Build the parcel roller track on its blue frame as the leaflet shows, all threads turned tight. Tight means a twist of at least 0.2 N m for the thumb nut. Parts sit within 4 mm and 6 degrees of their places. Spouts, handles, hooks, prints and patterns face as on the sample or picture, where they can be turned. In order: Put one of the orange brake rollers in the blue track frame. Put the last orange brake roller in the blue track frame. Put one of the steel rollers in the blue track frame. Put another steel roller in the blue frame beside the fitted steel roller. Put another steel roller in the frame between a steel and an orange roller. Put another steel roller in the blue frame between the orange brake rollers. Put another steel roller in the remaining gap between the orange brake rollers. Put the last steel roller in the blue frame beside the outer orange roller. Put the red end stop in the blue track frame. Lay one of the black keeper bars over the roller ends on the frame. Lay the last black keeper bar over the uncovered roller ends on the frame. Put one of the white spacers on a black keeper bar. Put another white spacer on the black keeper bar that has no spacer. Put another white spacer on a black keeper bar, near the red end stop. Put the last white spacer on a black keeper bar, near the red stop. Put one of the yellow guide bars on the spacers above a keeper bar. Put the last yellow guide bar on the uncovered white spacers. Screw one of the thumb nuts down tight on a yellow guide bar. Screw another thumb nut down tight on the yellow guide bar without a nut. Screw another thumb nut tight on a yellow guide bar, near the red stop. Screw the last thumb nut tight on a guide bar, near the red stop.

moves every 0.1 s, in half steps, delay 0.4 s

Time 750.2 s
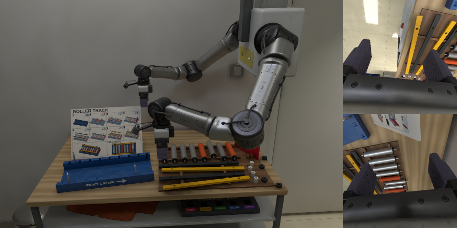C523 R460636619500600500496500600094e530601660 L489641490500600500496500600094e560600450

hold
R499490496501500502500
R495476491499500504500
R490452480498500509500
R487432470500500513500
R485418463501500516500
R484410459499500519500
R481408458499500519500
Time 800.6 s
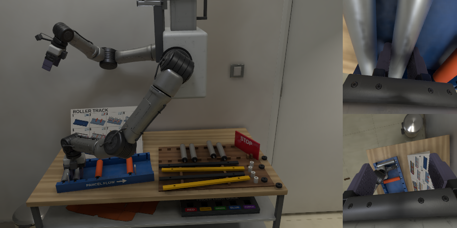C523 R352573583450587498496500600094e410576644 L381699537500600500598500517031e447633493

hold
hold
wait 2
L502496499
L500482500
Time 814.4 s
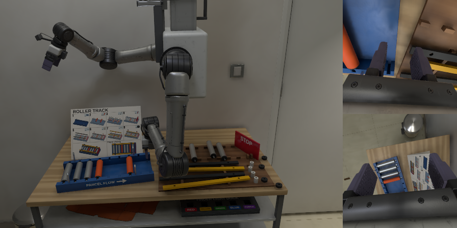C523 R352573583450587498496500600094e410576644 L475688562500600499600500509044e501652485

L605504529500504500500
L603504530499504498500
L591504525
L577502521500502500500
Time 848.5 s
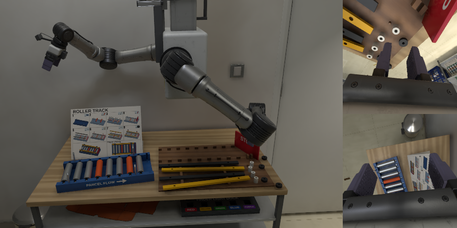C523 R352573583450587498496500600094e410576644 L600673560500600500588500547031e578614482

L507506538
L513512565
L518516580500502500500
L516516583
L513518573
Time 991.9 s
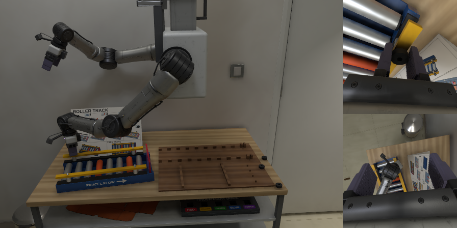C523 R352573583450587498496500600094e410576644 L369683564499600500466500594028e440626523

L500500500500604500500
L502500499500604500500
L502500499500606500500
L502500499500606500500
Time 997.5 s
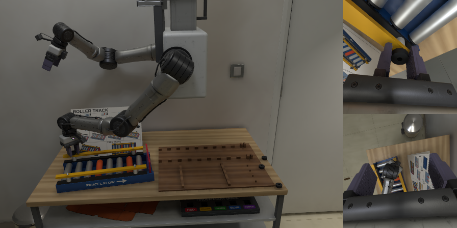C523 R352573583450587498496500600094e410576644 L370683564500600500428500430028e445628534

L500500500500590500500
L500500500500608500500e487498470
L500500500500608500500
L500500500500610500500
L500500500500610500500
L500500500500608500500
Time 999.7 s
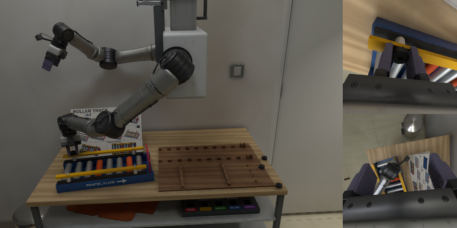C523 R352573583450587498496500600094e410576644 L370683564500600500598500522028e434622515

L502500499500612500500
L499500498500612500500
L500500500500604500500
L502500499500566500500
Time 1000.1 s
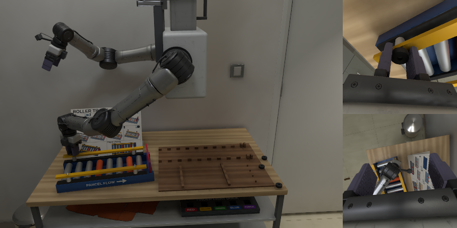C523 R352573583450587498496500600094e410576644 L370683564500600500582500443028e431619513

hold
hold
hold
L499500498500502500511
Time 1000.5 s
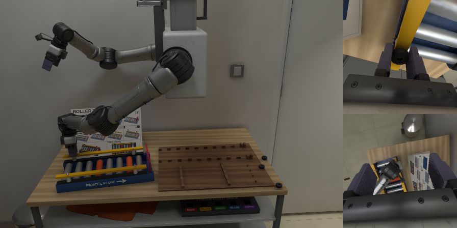C523 R352573583450587498496500600094e410576644 L370683564500600500521500402028e429615512

hold
hold
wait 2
L501500502
L501490502
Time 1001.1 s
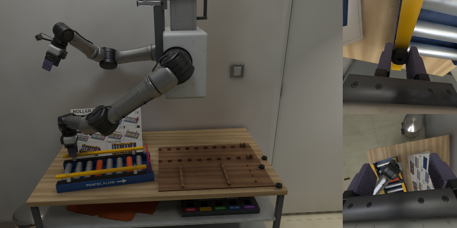C523 R352573583450587498496500600094e410576644 L370683564500600500517500401030e429615512

L500472500500496500500
L508458498500486500500
L522454498500472500500
L548466498500464500500
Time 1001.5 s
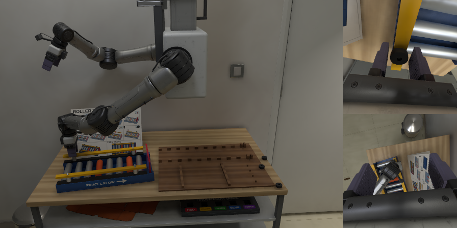C523 R352573583450587498496500600094e410576644 L370683564500600500516500401038e429615512

L576486496500462500500
L599500496499462498500
L609504495499462498500
L611504496502462499500
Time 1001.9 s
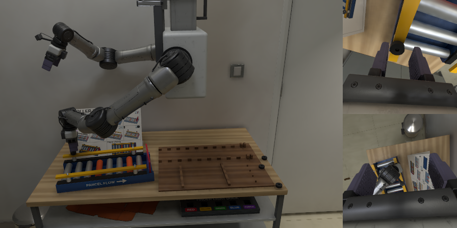C523 R352573583450587498496500600094e410576644 L373674564500600500530500405038e428615506

L613504493502460499500
L613506493499460498500
L613506495499462498500
L613506495499462498500
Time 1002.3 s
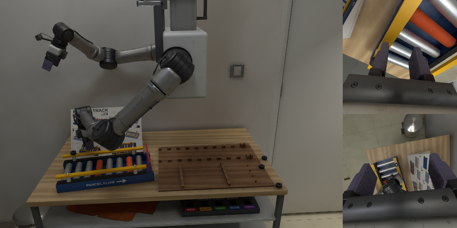C523 R352573583450587498496500600094e410576644 L391673563500600500553500415038e436623495

L613506493499462498500
L611504496499462498500
L611504496500462500500
L611504494500462500500
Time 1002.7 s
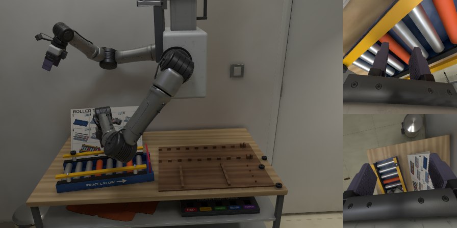C523 R352573583450587498496500600094e410576644 L418674561500600501578501437038e449633487

L611504494499462498500
L609504495499462498500
L610504497500462500500
L611504494500462500500
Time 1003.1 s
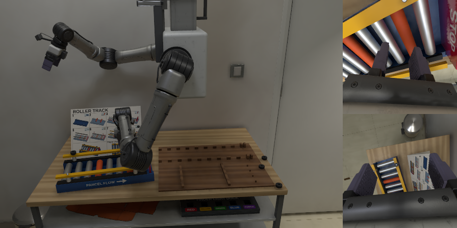C523 R352573583450587498496500600094e410576644 L443675560499600501592501462038e464641483

L611506494499462498500
L609508495499462498505
L609510495500462500500
L611512494500462500500
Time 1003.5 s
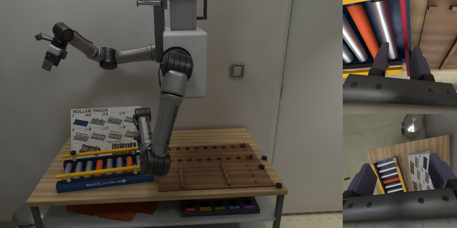C523 R352573583450587498496500600094e410576644 L466676559499600501599501490038e482648481

L611514494500462500500
L609514495500462500500
L609514495500462500500
L609514495500462500500
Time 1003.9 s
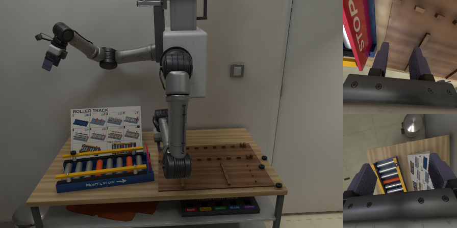C523 R352573583450587498496500600094e410576644 L490677558500600501598500519039e503651480

L609514495499464498500e583470486
L611514494499464498500e578468487
L609514495500462500500e578464487
L611514494500462500500e576460490
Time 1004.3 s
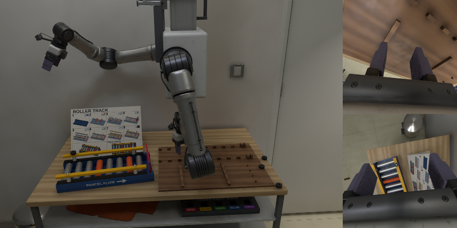C523 R352573583450587498496500600094e410576644 L514680556499600501589500546043e525648477

L609514495500462500500e571458492
L609514495500462500500e563458496
L609512495500462500500e560458497
L608512493500462500500e554458500
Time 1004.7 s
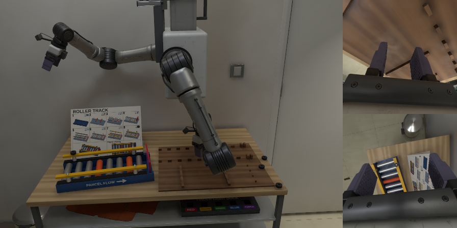C523 R352573583450587498496500600094e410576644 L538684555500600500572500569043e543640474

L608514493500462500500e552460505
L609514495500462500500e549462510
L610514497502460499500e546466515
L610512497501460498500e543468518
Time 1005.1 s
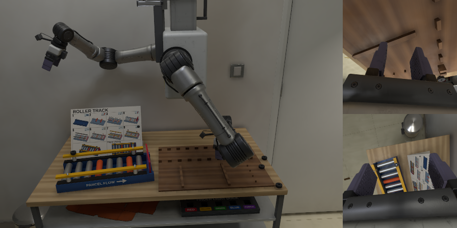C523 R352573583450587498496500600094e410576644 L559686554499600500553500585043e557631473

L608512493499462498500e538470524
L603512494500462500500e536472529
L591514496500462500500e530476531
L568512496500464500500e522484525
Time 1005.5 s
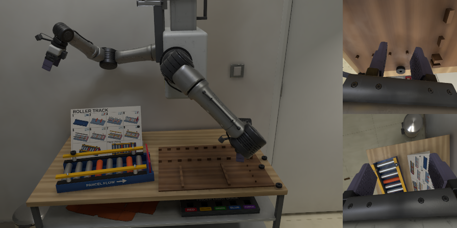C523 R352573583450587498496500600094e410576644 L586690553499600500522500598043e568623475

L539506497500470500500
L518504499499480498500
hold
L500500500500498500500
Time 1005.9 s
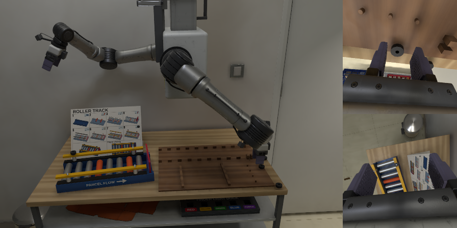C523 R352573583450587498496500600094e410576644 L607693552499600500494500600043e576617481

hold
hold
hold
L500512500
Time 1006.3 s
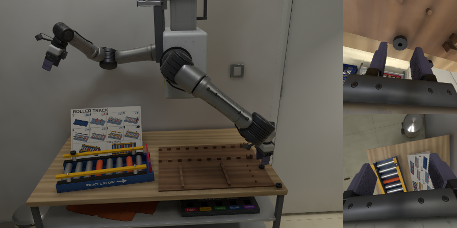C523 R352573583450587498496500600094e410576644 L611693552500600500482500598043e578616484

L501526502
L499534502501500498500
L498534501
L500528500
L501520502
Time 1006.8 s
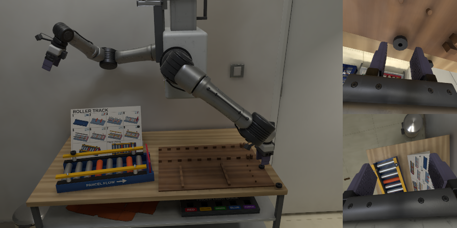C523 R352573583450587498496500600094e410576644 L611694551499600500482500598043e578616484

L500512500
hold
hold
L500500500500500500481
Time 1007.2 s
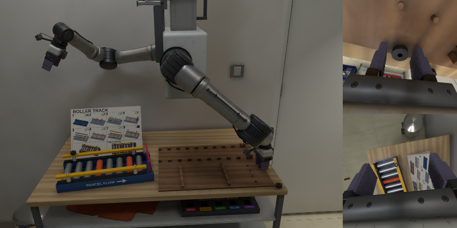C523 R352573583450587498496500600094e410576644 L611701552500600500482500598043e576619487

hold
hold
hold
hold
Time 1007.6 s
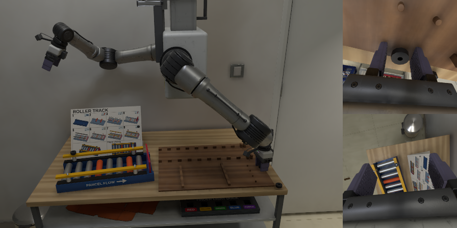C523 R352573583450587498496500600094e410576644 L611703552501600500482500598043e576619487

hold
hold
hold
L500500500500500500495
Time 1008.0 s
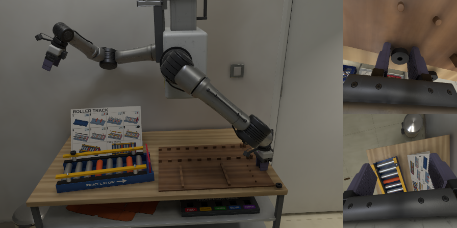C523 R352573583450587498496500600094e410576644 L611703552500600500482500598029e576619487

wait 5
L500482500500498500500
L500462500500494500500
L498442499500486500500
L487434498501480502500e510472470
L459448496499478502500e495488464
L431470491498476501500e477510459
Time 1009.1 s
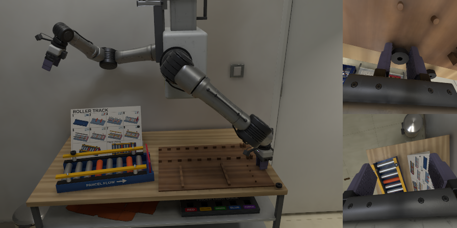C523 R352573583450587498496500600094e410576644 L611700552501600500481500598028e576619487

L409484488500476500500e468518455
L397488485500478500500e470510455
L393490484500478500500e473506460
L391492484501476502500e475508466
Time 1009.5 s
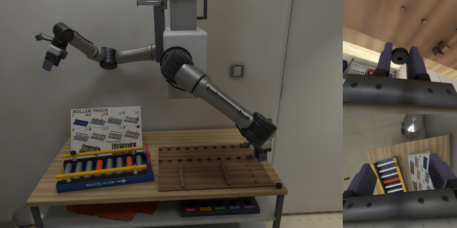C523 R352573583450587498496500600094e410576644 L605688551500600500467500594028e578614480

L391492484501476502500e477508471
L393490484500476500500e476510476
L393488484498476501500e475512480
L392490486499478502500e475516487
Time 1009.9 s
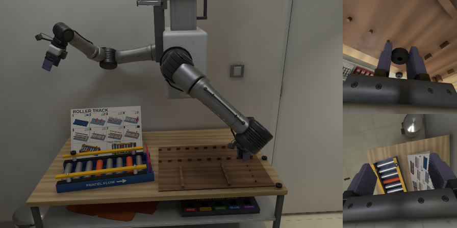C523 R352573583450587498496500600094e410576644 L583685548501600500451500587028e572616471

L392490486501478502500e474518489
L393490484500476500500e474520491
L393490484500476500500e474522497
L394490486500478500500
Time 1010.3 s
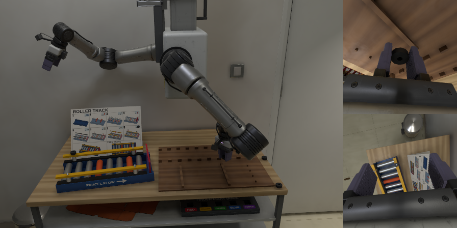C523 R352573583450587498496500600094e410576644 L559683544501600500436500577028e566618465

L394490486500478500500
L393490484498476501500
L393490484499476502500
L391490484501476502500
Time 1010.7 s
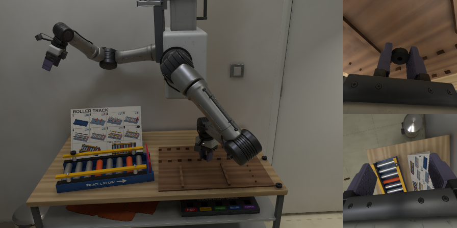C523 R352573583450587498496500600094e410576644 L536681541500600500423500564028e560623463

L391488484500476500500
L391488484500476500500e450546529
L394490486500478500500e442546530
L393492484498478501500e439544533
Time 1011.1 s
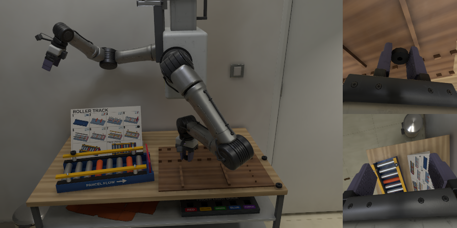C523 R352573583450587498496500600094e410576644 L512679537500600500413500550028e555629466

L393494484498476501500e433542533
L391494484500476500500e421538523
L391496484500476500500e419534524
L391498484501478502500e423530529
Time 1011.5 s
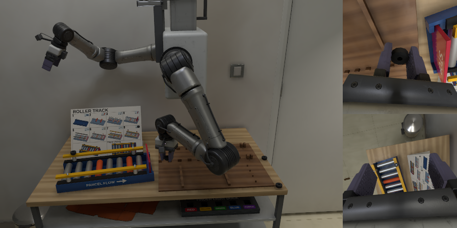C523 R352573583450587498496500600094e410576644 L489676534500600501406500534028e544639472

L394500486501478502500e424528533
L393500484498476501500e420522534
L390498483498476501500e419516535
L391498484501476502500e417512531
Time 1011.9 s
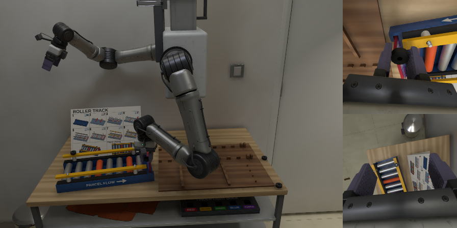C523 R352573583450587498496500600094e410576644 L465675531501600500401500516028e528647479

L393500484501478502500e417508529
L393500484500478500500e415502530
L391498484500476500500e414496528
L391498484501476502500e414490526
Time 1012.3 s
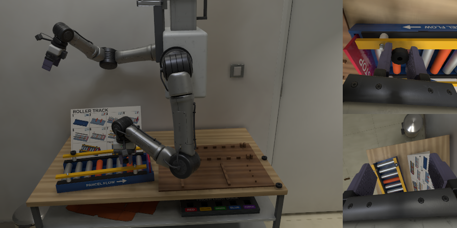C523 R352573583450587498496500600094e410576644 L441675527500600500400500499028e511652486

L393500484499478502500e415486523
L393500484498478501500e413480524
L391500484500476500500e413476522
L393498484501476502500
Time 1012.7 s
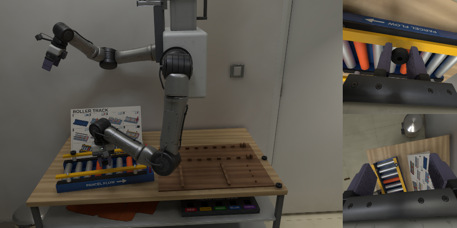C523 R352573583450587498496500600094e410576644 L418675524500600501402501481028e492653492

L402500485499476502500
L417500487498478501500
L443500492500482500500
L469500495501486502500
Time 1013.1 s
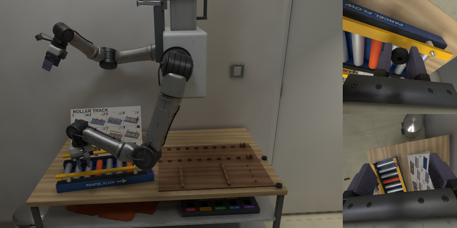C523 R352573583450587498496500600094e410576644 L394675520501600501407501464028e473649498

L489502497499490502500
L496502499
hold
hold
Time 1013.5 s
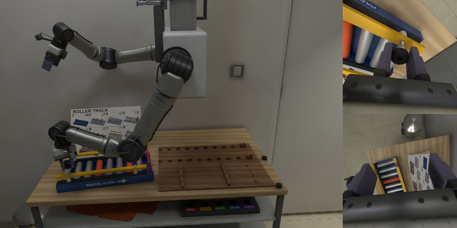C523 R352573583450587498496500600094e410576644 L379675518501600501412501452028e458642502

hold
L502512499
L504522499
L504528499
